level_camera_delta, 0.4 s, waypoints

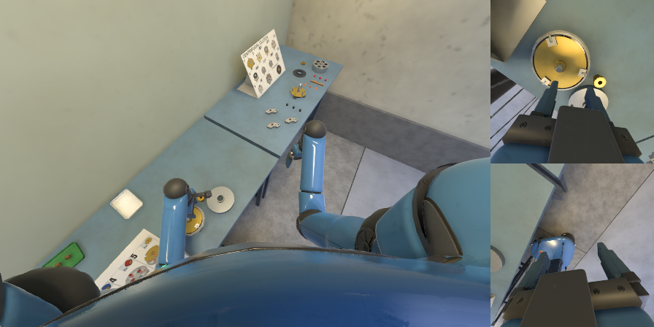R 246 715 425, 0 100 0, 99 0 17, 94. L -228 777 228, -1 100 0, -2 0 100, 54. Base. Camera 895, 0 86 51, 100 0 0

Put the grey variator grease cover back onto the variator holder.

R500500500 L578533559500553499500 B500500500
